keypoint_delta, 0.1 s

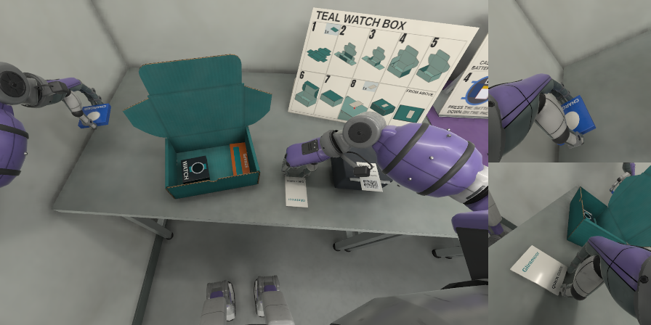R 147 523 262, 2 100 0, -100 2 9, 14, tips 15 26 124, 15 68 126, 6 43 75, -10 40 66. L -410 410 391, 8 100 4, 22 3 -97, 65, tips 15 -6 124, 24 -85 126, 6 -86 125, -10 -43 56. Base. Head -6 60. Camera 1389, 0 87 50, 100 0 0

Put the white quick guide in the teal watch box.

R498502487507500498498500498i501500500m500500500r500500500 L500500500497500514504501485t501482499i499509500m500508499r500500500 B500500500
